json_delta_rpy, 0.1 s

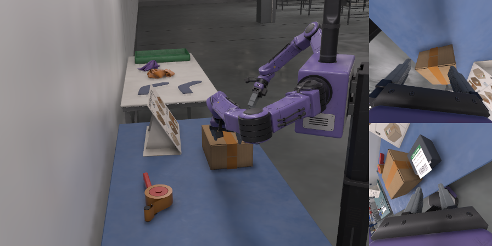R 464 -411 159, 23 59 -77, 11 -81 -58, 40. L 395 153 198, 0 -50 -87, 100 1 0, 94. Base. Camera -108 1552 822, 42 -84 -35, -90 -44 -4

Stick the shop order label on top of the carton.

{"right": {"position": {"x": -2.0, "y": 3.8, "z": -1.3}, "rotation": {"roll": 2.7, "pitch": -0.7, "yaw": -3.0}}}
